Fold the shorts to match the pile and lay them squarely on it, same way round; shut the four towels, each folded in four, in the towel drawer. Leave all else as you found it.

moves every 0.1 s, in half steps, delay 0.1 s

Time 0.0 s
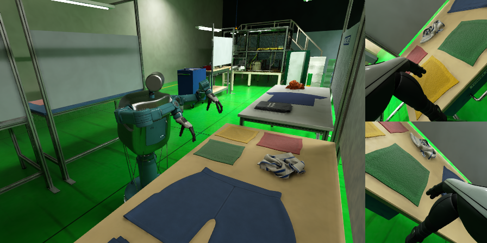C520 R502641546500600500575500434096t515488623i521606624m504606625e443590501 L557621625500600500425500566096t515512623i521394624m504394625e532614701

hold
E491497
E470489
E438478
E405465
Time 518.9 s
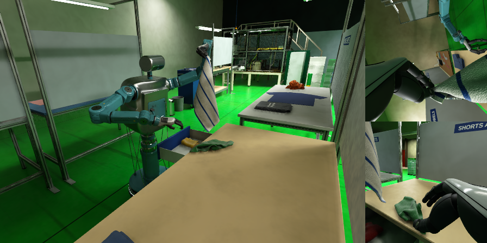C520 R487622544549571551586468461044t515517624i521576625m504576625e370593532 L539518608531546417587522545000t514462624i522449626m504452625e540555698

R499496503479488501500 L499500498488478526500
R498494505480488500500 L497500499487478524500
R498494505480488500500 L496500500486478522500
R498494505481488502500 L496500500484476523500
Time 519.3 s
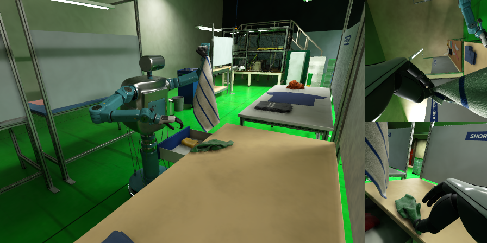C520 R486621544544579542590463475044t515517624i521576625m504576625e372592531 L539518608536545418571544555000t514462624i522449626m504452625e541560706

R500494504479488503500 L495500498485476525500
R500496504479488501500 L495500498485478525500
R497496504480490500500 L495500498486478522500
R495496504480490500500 L495500498486478522500
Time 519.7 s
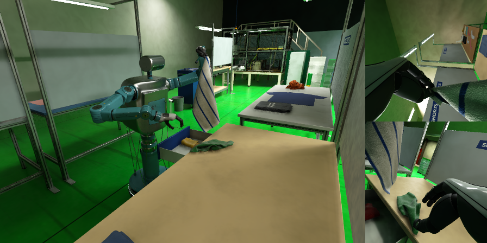C520 R486621545540585535592462487044t515517624i521576625m504576625e373592531 L538518607542543420554559560000t514462624i522450626m504452625e540560710

R497494504479488501500 L494500496485478525500
R498496505479488503500 L494500496485478525500e496492506
R498496505481488502500 L494500496485476525500
R496496506480488500500 L494500496485476525500
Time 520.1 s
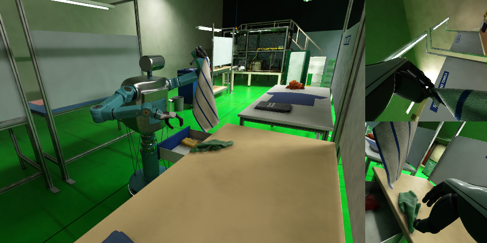C520 R485620545537590525593462500044t515517624i521576625m504576625e374591530 L537518607547542423533573560000t514462624i522450626m503452625e540559713

R496496506479488501500 L494498496484478523500
R498496505479488501500 L496498495484478523500
R498496505481490502500 L495500494485476525500
R498496505484494503500 L493500494485476525500
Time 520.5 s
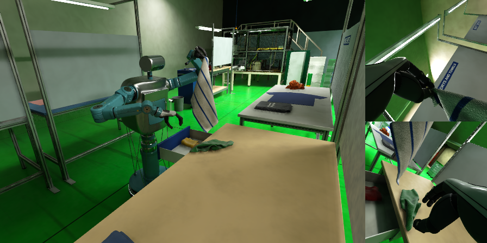C520 R484619546534593514592464514044t515517624i521576625m504576625e375591530 L536518606552543426510583555000t513462624i522450626m503452625e540559709

R497496508489504505500 L493498494486476518500i496526486
R498496510497514508500 L493500494486474513500
R501498511500518509500 L495502494487472510500
R502498513500518509500 L492500493488474508500
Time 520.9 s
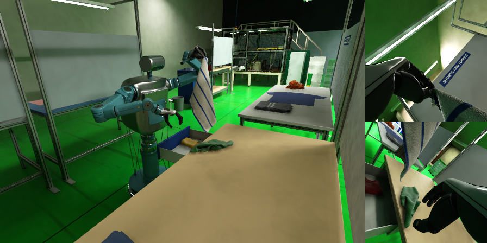C520 R484618547531595506594469515044t515517624i521576625m504576625e376590529 L535518605559543432489588546000t513462624i522450625m503452625e540557701

R502498514499516507500 L492500493488476508500
R502496513499516507500 L492500493490478507500
R502498513501514506500 L495502494492480506500e490480465
R502498513500512504500 L497502493492480506500e486476467
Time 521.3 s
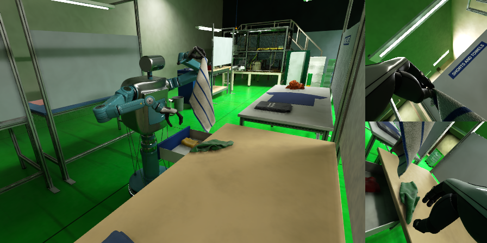C520 R484618550526597502597474503044t515517624i521576625m504576625e380591529 L534518604568541439477591535000t513462624i522450625m503452625e539553692

R501498511500512504500 L497500493492482506500
R500498509500510504500 L495500494493484503500
R502498508500508504500 L496500495495486503500
R501498506499508503500 L496502497495488504500
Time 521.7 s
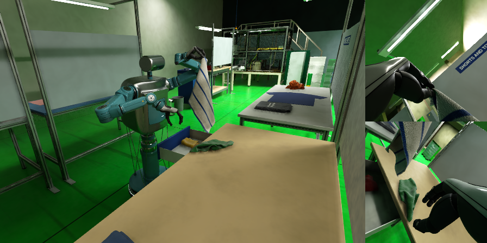C520 R484618552522597500597478495044t515517624i521576625m504576625e383591528 L533518603574541446469591526000t513462624i522451625m503452625e537549685

hold
R501500502 L499500498
hold
hold
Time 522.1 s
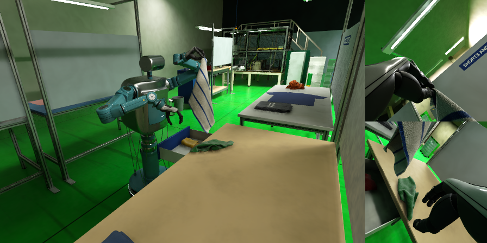C520 R484617553521598499597479491044t515517624i521576625m504576625e384591528 L533519602576541449466591523000t513462624i522451625m503452625e536548682

hold
hold
hold
hold
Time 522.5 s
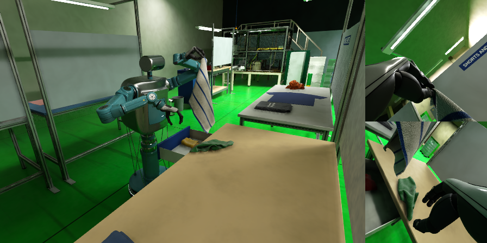C520 R484617553521598499597479492044t515517624i521576625m504576625e385591528 L533519602576541449466591523000t513462624i522451625m503452625e535548682

B500497500
B502490500
B504479500
B505467500
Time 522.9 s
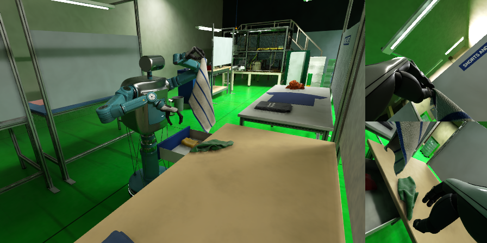C520 R484617552521598498597479492044t515517624i521576625m504576625e384591526 L532519602576541449466591523000t513462624i522451625m503452625e535548681

B507456500
B508448500
B509442500
B510438500
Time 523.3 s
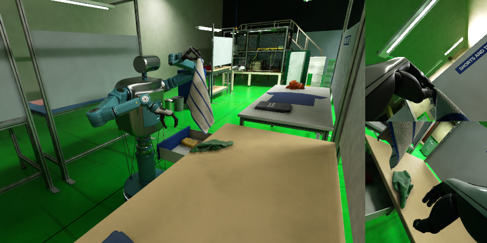C520 R475617536521598499597479492044t515517624i521576625m504576625e375591510 L524519585576541449466591523000t513462624i522451625m503452625e526548665

B511436500
B511436500
B510437500
B509441500
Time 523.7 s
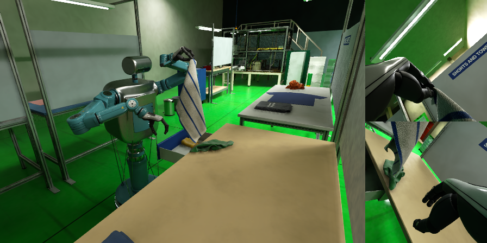C520 R462618510521598499597479492044t515517624i521576625m504576625e362591486 L511519560576541449466591523000t513462624i522451625m503452625e513548640

B508447500
B507456500
B506465500
B504475499
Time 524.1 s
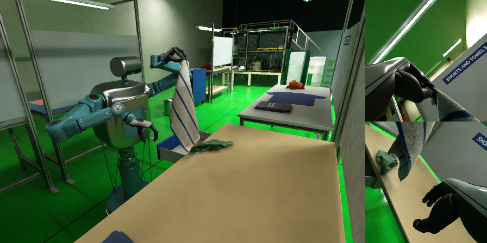C520 R450618489521598499597479491044t515517624i521576625m504576625e351591465 L499519539576541449466591523000t513462624i522451625m503452625e502548619

B502486500
B503494500
B509491500
B519479500
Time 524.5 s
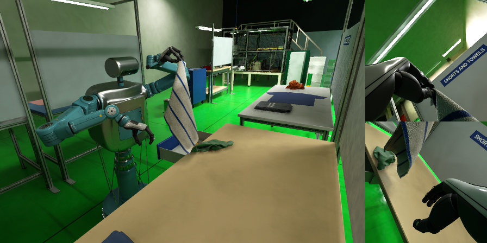C520 R447617483521598499597479491044t515517624i521576625m504576625e347591458 L495518532576541449466591523000t513462624i522451625m503452625e498548612

L499502489500500500500 B529468500
B535460500
B537458500
B535461500
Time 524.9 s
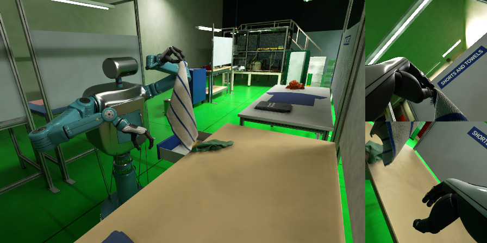C520 R449618466521598499597479491044t515517624i521576625m504576625e349591441 L497519515576541449466591523000t513462624i522451625m503452625e500548595

B529467500
B521477500
L499498507 B510489500
B506498500
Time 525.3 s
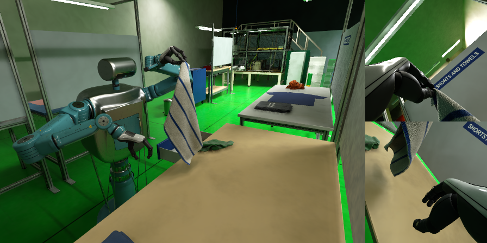C520 R450618446521598499597479491044t515517624i521576625m504576625e350591422 L499519495576541449466591523000t513462624i522451625m503452625e502548576

B514501501
B529501501
B542499500
R505504496501500502500 B552499500
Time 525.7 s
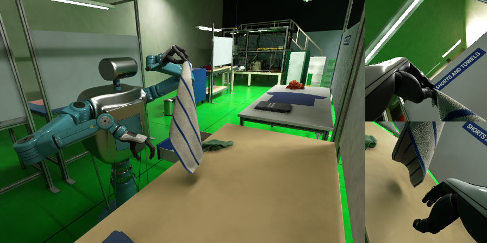C520 R455617443522598498597478492044t515517624i521576625m504576625e356591417 L503518493576540449466592522000t513462624i522451625m503452625e507548572

B559499500
B561499500
B560499500
B556499501
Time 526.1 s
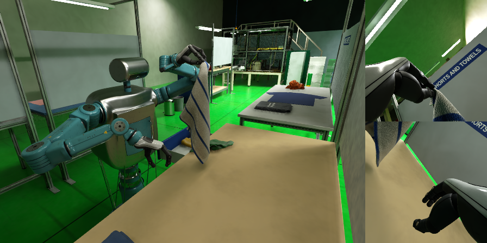C520 R475617428521598499597479492044t515517624i521576625m504576625e375591402 L523519477576541449466591523000t513462624i522451625m503452625e526548557

B548499501
B536499500
B523500500
B510500500
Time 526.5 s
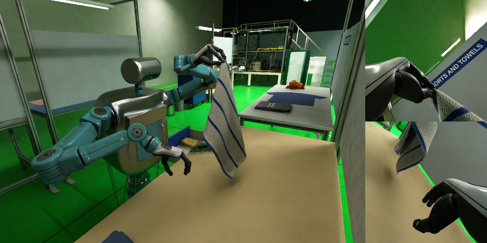C520 R492618414521598499598479492044t515517624i521576625m504576625e392591389 L541519464576541449466591523000t513462624i522451625m503452625e543548544

hold
hold
hold
hold
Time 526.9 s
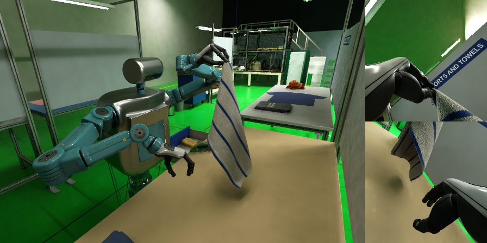C520 R493617413521598499597479492044t515517624i521576625m504576625e394591388 L542518463576541449466591523000t513462624i522451625m503452625e545548542

hold
hold
hold
hold
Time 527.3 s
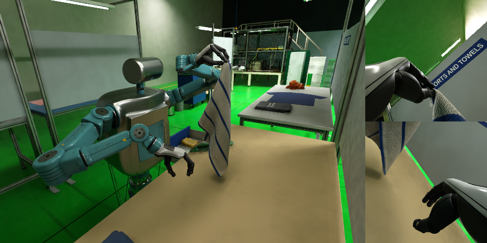C520 R494617413521598499597479492044t515517624i521576625m504576625e394591388 L542519463576541449466591523000t513462624i522451625m503452625e545548542

hold
hold
hold
hold
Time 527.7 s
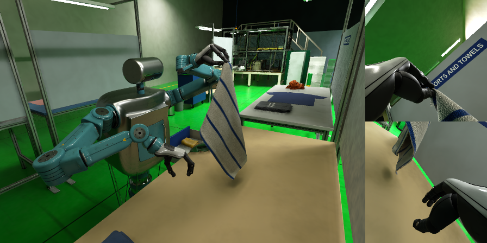C520 R494617413521598499597479492044t515517624i521576625m504576625e394591388 L542519463576541449466591523000t513462624i522451625m503452625e545548542

hold
hold
hold
hold
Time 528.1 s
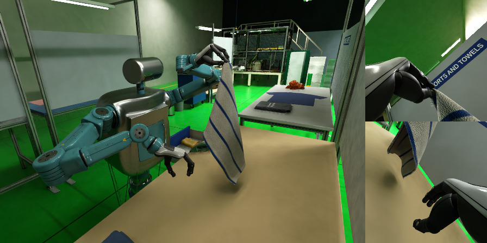C520 R494617413521598499597479492044t515517624i521576625m504576625e394591388 L542519462576541449466591523000t513462624i522451625m503452625e545548542

hold
hold
hold
hold
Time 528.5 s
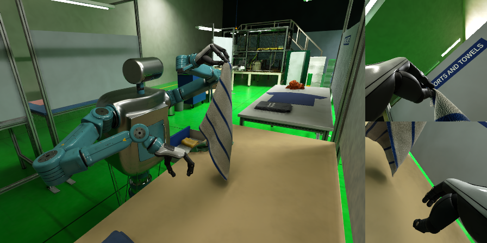C520 R494617413521598499597479492044t515517624i521576625m504576625e394591388 L542519463576541449466591523000t513462624i522451625m503452625e545548542

hold
hold
hold
hold
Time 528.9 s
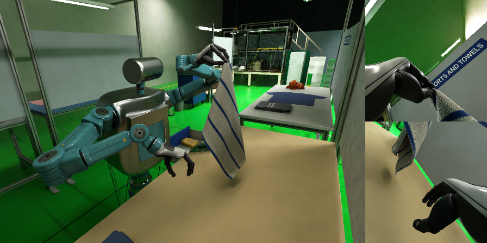C520 R494617413521598499597479492044t515517624i521576625m504576625e394591388 L542519462576541449466591523000t513462624i522451625m503452625e545548542

hold
hold
hold
hold
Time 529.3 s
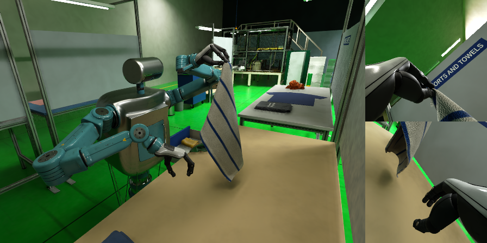C520 R494617413521598499597479492044t515517624i521576625m504576625e394591388 L542519462576541449466591523000t513462624i522451625m503452625e545548542

hold
hold
hold
hold
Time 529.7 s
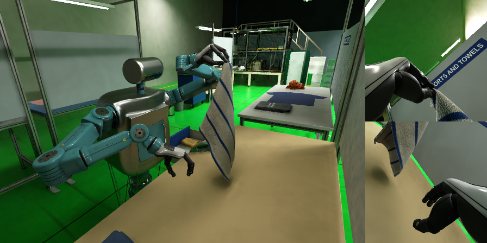C520 R494617413521598499597479492044t515517624i521576625m504576625e394591388 L542519463576541449466591523000t513462624i522451625m503452625e545548542

hold
hold
hold
hold
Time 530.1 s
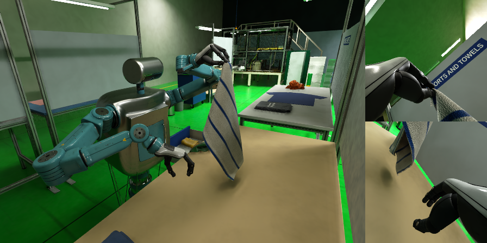C520 R494617413521598499597479492044t515517624i521576625m504576625e394591388 L542519462576541449466591523000t513462624i522451625m503452625e545548542

hold
hold
hold
hold
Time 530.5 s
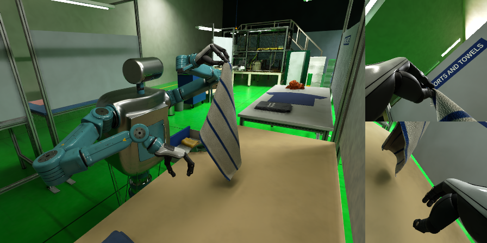C520 R494617413521598499597479492044t515517624i521576625m504576625e394591388 L542519462576541449466591523000t513462624i522451625m503452625e545548542

hold
hold
hold
hold
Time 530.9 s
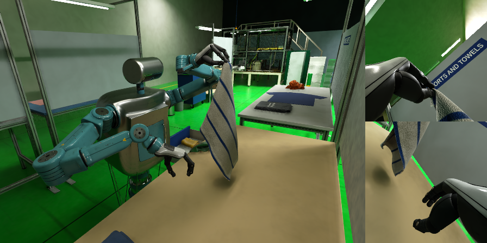C520 R494617413521598499597479492044t515517624i521576625m504576625e394591388 L542519463576541449466591523000t513462624i522451625m503452625e545548542

hold
hold
hold
hold
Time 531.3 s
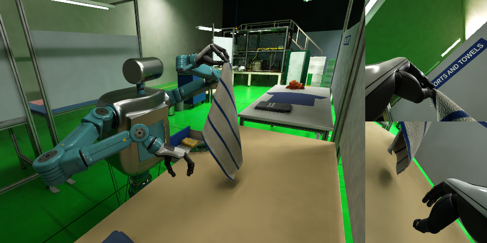C520 R494617413521598499597479492044t515517624i521576625m504576625e394591388 L542519462576541449466591523000t513462624i522451625m503452625e545548542

hold
hold
hold
hold
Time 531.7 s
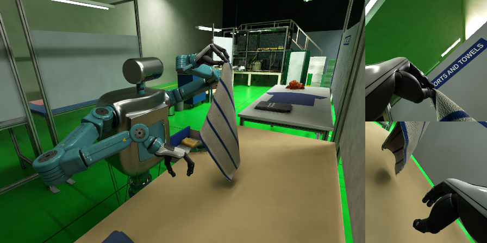C520 R494617413521598499597479492044t515517624i521576625m504576625e394591388 L542519463576541449466591523000t513462624i522451625m503452625e545548542

hold
hold
hold
hold
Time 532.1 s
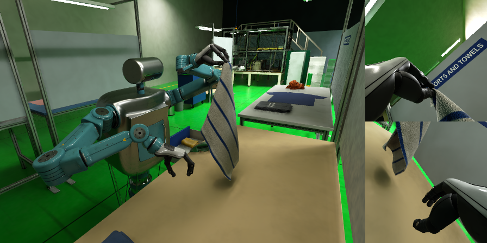C520 R494617413521598499597479492044t515517624i521576625m504576625e394591388 L542519462576541449466591523000t513462624i522451625m503452625e545548542

hold
hold
hold
hold
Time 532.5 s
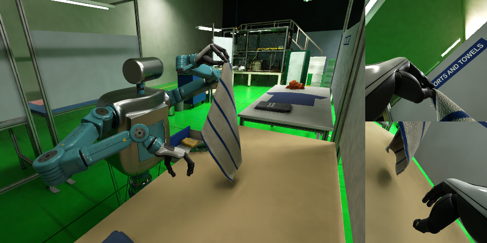C520 R494617413521598499597479492044t515517624i521576625m504576625e394591388 L542519462576541449466591523000t513462624i522451625m503452625e545548542

hold
hold
hold
hold
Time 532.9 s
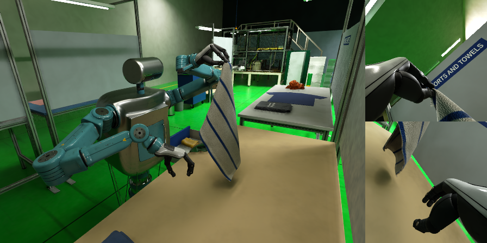C520 R494617413521598499597479492044t515517624i521576625m504576625e394591388 L542519462576541449466591523000t513462624i522451625m503452625e545548542

hold
hold
hold
hold
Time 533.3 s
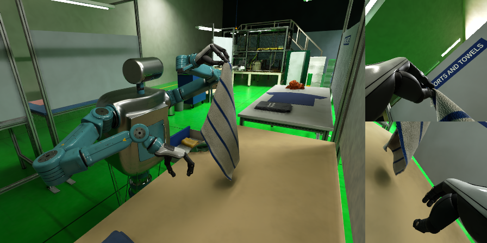C520 R494617413521598499597479492044t515517624i521576625m504576625e394591388 L542519462576541449466591523000t513462624i522451625m503452625e545548542

hold
hold
hold
hold
